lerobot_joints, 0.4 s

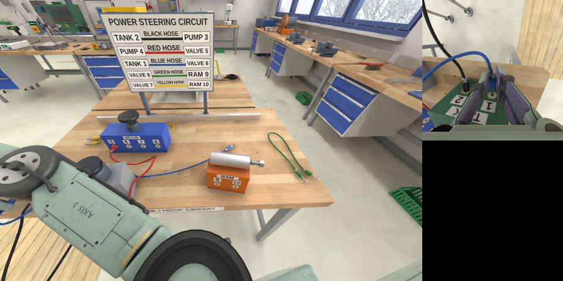R joints -40 102 -98 40 101 -107 92, 573 547 56, 1 -22 -98, 22 95 -21, 14. Torso joints 616. Base. Head -16 44. Camera 235 -23 500, 69 -20 -69, -28 -96 0
{"j1.pos": -40.2, "j2.pos": 102.4, "j3.pos": -97.5, "j4.pos": 39.8, "j5.pos": 100.5, "j6.pos": -107.0, "j7.pos": 91.7, "grip.pos": 12, "t1.pos": 616.4, "forward.pos": 0.0, "left.pos": 0.0, "turn_left.pos": 0.0, "pan.pos": -16.1, "tilt.pos": 44.0}

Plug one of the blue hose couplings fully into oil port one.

{"j1.pos": -40.1, "j2.pos": 102.2, "j3.pos": -97.6, "j4.pos": 38.6, "j5.pos": 99.9, "j6.pos": -107.0, "j7.pos": 90.2, "grip.pos": 0, "t1.pos": 616.4, "forward.pos": 0.1, "left.pos": 0.2, "turn_left.pos": 0.0, "pan.pos": -16.0, "tilt.pos": 44.0}
